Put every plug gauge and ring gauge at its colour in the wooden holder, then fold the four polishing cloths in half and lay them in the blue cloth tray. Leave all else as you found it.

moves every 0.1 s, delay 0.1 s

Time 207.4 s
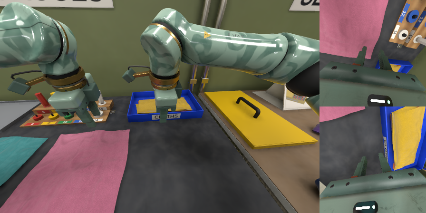C535 R500558316498598520489480597035e573515299 L449559311498599514488486598035e389514264 E494536

R464500465493500500504 L463501465494501500504
R463500466493501500500e461505501 L463501466494501500500
R464500466493501500500 L464502467495501500500
R468500470494501500500 L468502470495501500500
R474499476495501500504 L474500475496501500504
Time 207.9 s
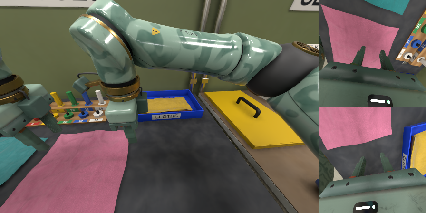C535 R481558298499600506490493599042e553516299 L430559293500600505490495599042e375519245 E494536

R481500482496500500500 L480500481497501500500
R487500487497500500500 L486501487497500500500
R493500493 L493500493
hold
hold
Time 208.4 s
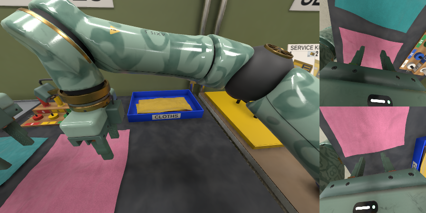C535 R471559289500600500491500600046e543517297 L420559284501600500490500600046e370523235 E494536

hold
R500503499 L500504499
R500508499 L500509500
R500514500 L499514500
R500518500 L499518501500501500500
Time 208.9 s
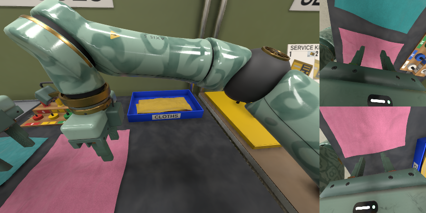C535 R471560289500600500491500600046e543518298 L420561284500600500490500600046e369524235 E494536

R500524499500501500500 L499524501
R500527500 L500527501
R500524500 L500525500
R500519499 L499519500
R500513499 L500513500501501501500
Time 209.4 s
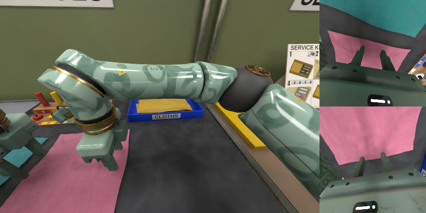C535 R471573289500600500492500600046e543526300 L419574285500600500491500600046e368530234 E494536

R500508499 L500508500
R500505499 L501505499500500500500
R500504499e500508501 L500504499
R500503500e500507501 L500503499
R500502500 L500502500
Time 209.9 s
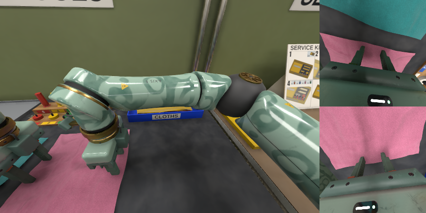C535 R471578289500600500492500600046e543530301 L419579285500600500492500600046e368532234 E494536

hold
hold
hold
R500500499500500500494 L500501499500500500494
L500502499
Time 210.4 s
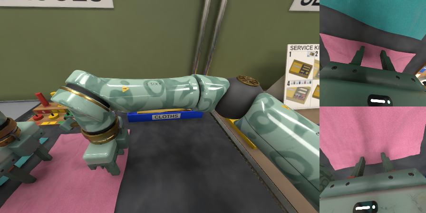C535 R471579289500600500492500600043e543531301 L419579285500600500492500600046e368533234 E494536

hold
R500500500 L500502500
R500500500500500500497 L500502500500500500496
hold
hold
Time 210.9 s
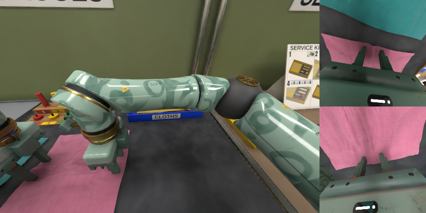C535 R471579289500600500492500600037e543531301 L419579285500600500492500600038e368533235 E494536

hold
R500500500500500500495 L500502500500500500496
hold
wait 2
R500500500500500500497 L500502499500500499495
hold
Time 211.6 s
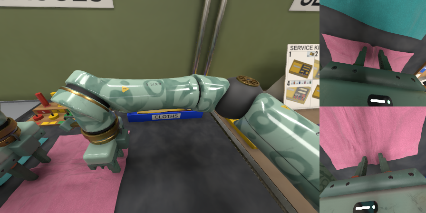C535 R471579289500600500492500600030e543531301 L419579285500600500492500600030e368532235 E494536

hold
hold
R500500500500500500495 L500502500500500500496
hold
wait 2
R500500499500500500496 L500502500500500500495
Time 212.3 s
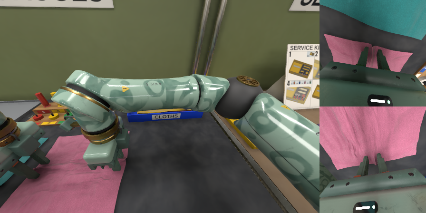C535 R471579289499600500492500600025e543531301 L419579285500600500492500600026e368533234 E494536

hold
hold
hold
R500500500500500500496 L500502499500500500496
hold
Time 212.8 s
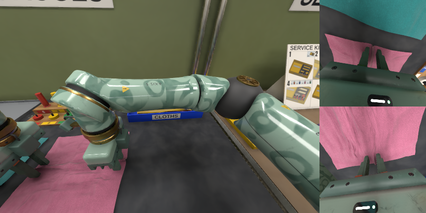C535 R471579289499600500492500600017e543531301 L419579285500600500492500600018e368533235 E494536

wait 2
R500500500500500500496 L500502500500499500495
hold
L500502499500500500500
hold
R500500499500500500497 L500502500500500500496
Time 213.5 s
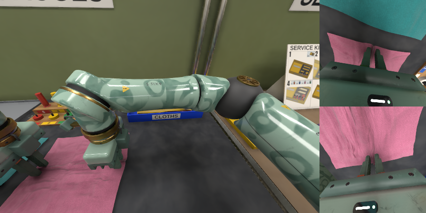C535 R471579289499600500492500600013e543531301 L419579285500600500492500600014e368533235 E494536

R500500499500500500497
hold
hold
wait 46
R500500500500500499496 L500502499500500499497
hold
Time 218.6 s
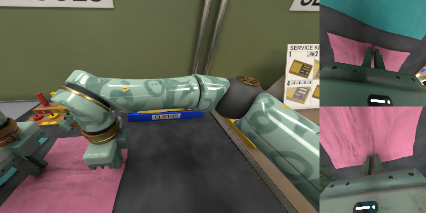C535 R471579289499600500492500600010e543531301 L419579285500600500492500600010e368533235 E494536

L500502500500500500500
R501501500500500500504
R501501500500500500495 L500502500500500500495
hold
hold
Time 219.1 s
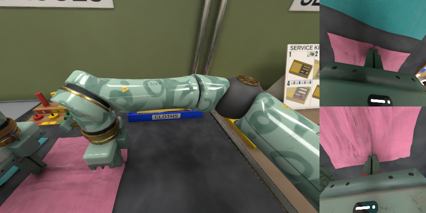C535 R471579289500600500492500600002e543531301 L419579285500600500492500600002e368533235 E494536

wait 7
R500501500
hold
hold
R500498500 L500499500
R500495500 L500496500
R500491500 L500492500
R500488499 L500488499
R500485499 L500485499
R500483500 L501482499e501490501
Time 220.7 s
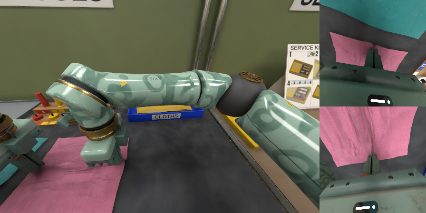C535 R471575289500600500492500600002e543528300 L419576285500600500492500600002e368532234 E494536

R500482500 L501481500e502489501
R500482499e500492498 L501482499e502490500
R500482499e500491498 L500482499
R501482501501500500500 L500482500
R501479501 L501480500501500500500
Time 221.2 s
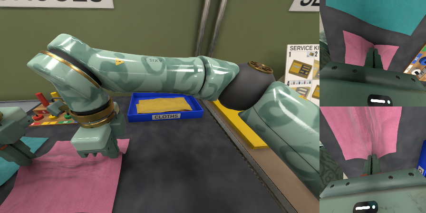C535 R471565289500600500492500600002e542521298 L419566285500600500492500600002e369525234 E494536

R502479500502500500500 L502479500503500500500
R503479501504500500500 L503479502504500500500
R504479502504501501500 L504479502504500501500
R505479503505500501500 L505479503504500501500
R508479505506500500500 L507478505505500500500
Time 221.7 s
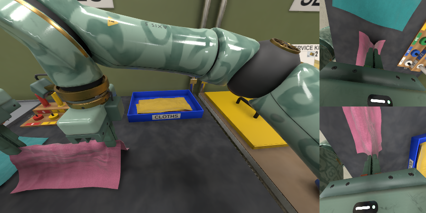C535 R472555290499600505493495600002e544514296 L421556286499600505492495600002e370522235 E494536

R511479507506500500500 L511478507507500500500
R513480509506500500500 L513480509507500501500
R513483509506500500500 L513483510506500501500
R511486508506500500500 L511486508506500500500
R508489506505500500500 L508489506505500500500
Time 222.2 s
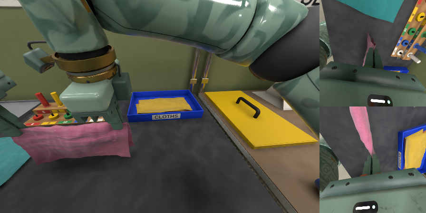C535 R478545294499599516492484598002e549505294 L426545290498599516492484598002e373515238 E494536

R506492504503500500500 L506492504503500500500
hold
R501499500 L501498500501500500500
hold
hold
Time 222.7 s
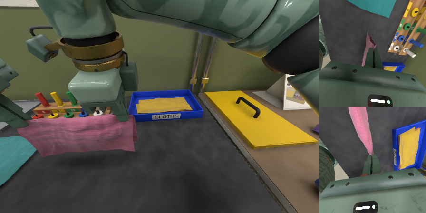C535 R480541296499598521492479598002e552503292 L429542292498598521492479597002e375513240 E494536

hold
hold
hold
hold
hold
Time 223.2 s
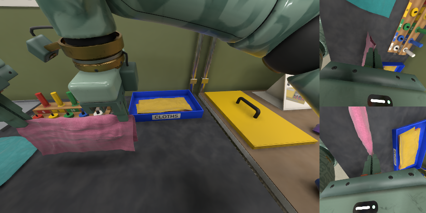C535 R480541296499598521492479598002e552503293 L429542292498598521492479597002e375513240 E494536

hold
hold
hold
hold
hold
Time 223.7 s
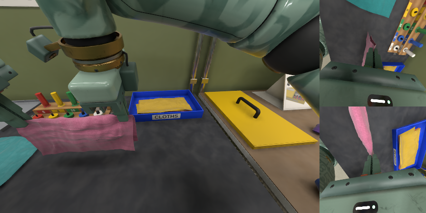C535 R480542296499598521492479598002e552503293 L429542292498598521492479597002e375513240 E494536

hold
hold
hold
hold
R505499503501500501500 L505499503
R511498507 L510498507501500500500
